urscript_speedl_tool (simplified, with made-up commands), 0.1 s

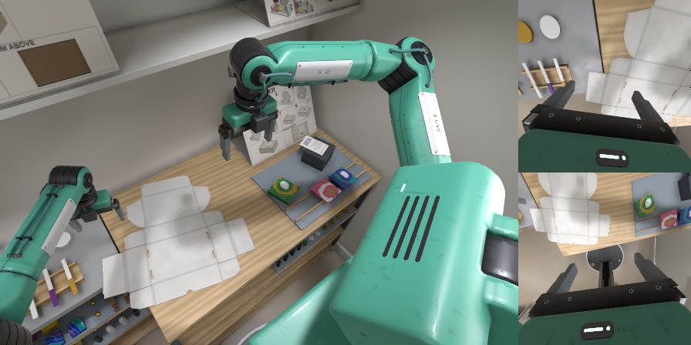R 10 481 479, 0 100 0, 81 0 58, 110. L -422 795 428, 0 100 0, 93 0 36, 110. Base. Camera 1799, 6 77 63, 100 -8 0

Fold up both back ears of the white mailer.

right: speedl(in_tool([0.000, 0.000, 0.000, 0.00, 0.00, 0.00]), a=5)
right: rq_move(0)
left: speedl(in_tool([0.001, 0.004, 0.016, 0.00, 0.00, 0.00]), a=5)
left: rq_move(0)
set_base([0.000, 0.000, 0.00])
